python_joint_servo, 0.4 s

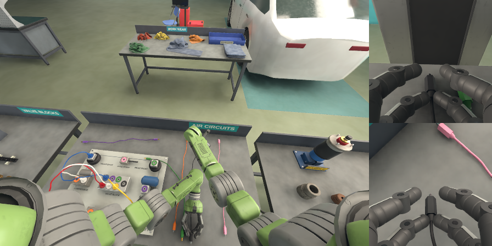R joints -22 4 44 33 -1 -88 -167, 579 -112 73, 29 -34 -89, -76 -65 0, 19, tips 19 -17 147, 18 18 147, -18 10 147, -18 -9 147. L joints -44 5 20 31 99 -147 5, 105 -33 34, -92 7 -39, 8 100 0, 19, tips 18 17 147, 18 -18 147, -18 -8 146, -18 12 148. Torso joints 827. Base. Camera 109 2 888, 63 2 -78, 3 -100 0
right.servo_j([-0.383, 0.068, 0.770, 0.581, -0.011, -1.530, -2.916])
right.gripper.move(0.019)
right.move_thumb(0.019, -0.017, 0.147)
right.move_index(0.018, 0.018, 0.147)
right.move_middle(-0.018, 0.010, 0.147)
right.move_ring(-0.018, -0.009, 0.147)
left.servo_j([-0.773, 0.094, 0.347, 0.549, 1.726, -2.563, 0.082])
left.gripper.move(0.019)
left.move_thumb(0.018, 0.017, 0.147)
left.move_index(0.018, -0.018, 0.147)
left.move_middle(-0.018, -0.008, 0.146)
left.move_ring(-0.018, 0.012, 0.148)
torso.move(0.827)
base.move(0.000, 0.000, 0.000)

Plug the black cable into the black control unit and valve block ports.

right.move_middle(-0.022, 0.004, 0.144)
right.move_ring(-0.020, -0.002, 0.144)
left.servo_j([-0.774, 0.078, 0.371, 0.548, 1.739, -2.576, 0.099])
left.gripper.move(0.020)
left.move_thumb(0.018, 0.017, 0.146)
left.move_middle(-0.018, -0.019, 0.147)
left.move_ring(-0.018, 0.019, 0.147)
